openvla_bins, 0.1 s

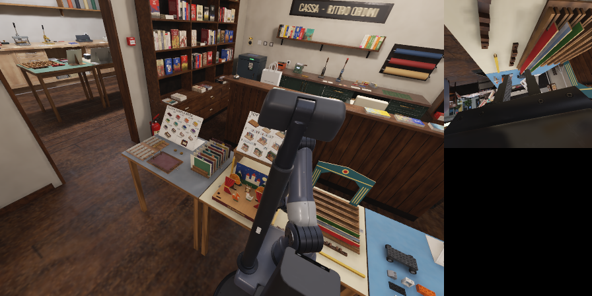R 442 395 1003, 71 64 29, 17 -56 81, 30. Base. Camera 972, 9 -81 -58

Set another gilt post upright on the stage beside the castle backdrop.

140 142 123 127 137 133 69 128 128 128
